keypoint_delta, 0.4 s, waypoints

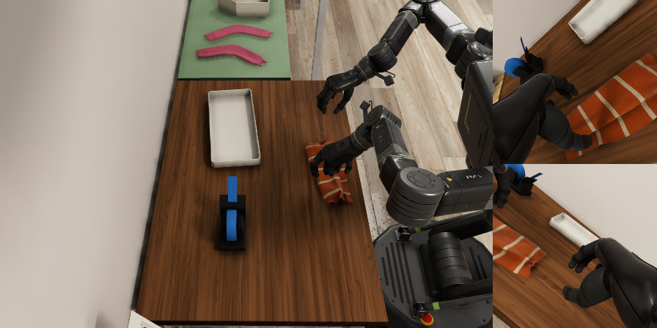R 254 1003 1153, -30 94 -18, -92 -34 -22, 31, tips 15 24 124, 24 70 125, 6 70 125, -10 40 66, -22 39 59. L 233 1024 911, 0 100 0, 100 0 5, 73, tips 15 -3 124, 24 -91 126, 6 -91 125, -10 -40 66, -21 -39 60. Base. Camera 1078, -1 74 68, 100 1 0

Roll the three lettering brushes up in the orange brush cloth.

R500500500496499499504502501t500500500i500500500m500501500r500499500l500500500 L489517512490500508511500492t500495500i500503500m500505500r500499500l501500499 B500500500
